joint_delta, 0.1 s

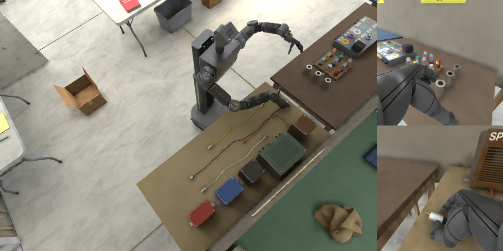R joints 59 1 -70 69 22 -53 97, 623 149 20, 13 60 -79, 98 -22 -1, 5, tips 15 26 90, 15 51 92, 5 36 54, -8 34 48, -18 33 44. L joints -35 65 57 121 70 -63 72, 451 453 220, 50 -50 -70, -71 -71 0, 81, tips 13 10 103, 18 -89 104, 3 -89 105, -11 -90 102, -24 -88 86. Torso joints 693. Base. Camera 758 -942 1674, -34 25 -91, 75 66 -10

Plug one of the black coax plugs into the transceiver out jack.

R507540524571515419536495t501512494i502488494m500501499r499501499l500501499 L500501501500500499501500 B500500500
